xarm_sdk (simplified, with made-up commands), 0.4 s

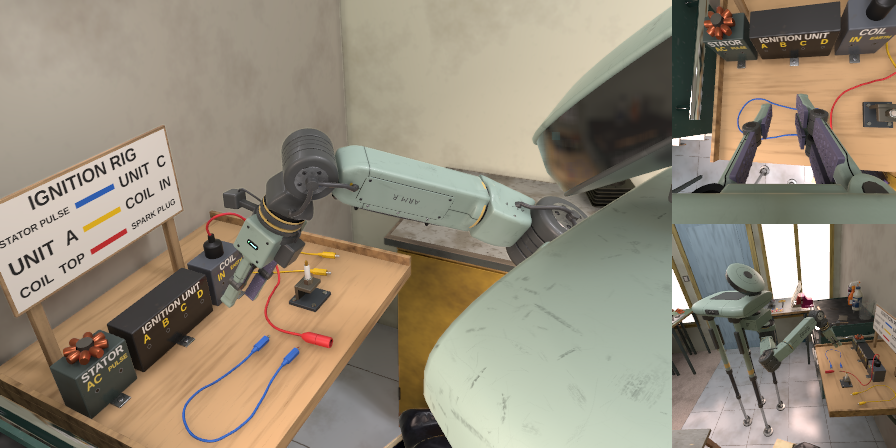R 703 51 163, 42 31 -85, 40 -91 -13, 30. Camera 64 336 648, 70 -52 -49, -62 -78 -6
arm.set_servo_cartesian([702.7, 51.4, 162.7, -171.0, -30.3, 19.0])
arm.set_gripper_position(215)

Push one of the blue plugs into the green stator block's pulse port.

arm.set_servo_cartesian([715.8, 38.3, 134.8, -179.5, -27.9, 21.7])
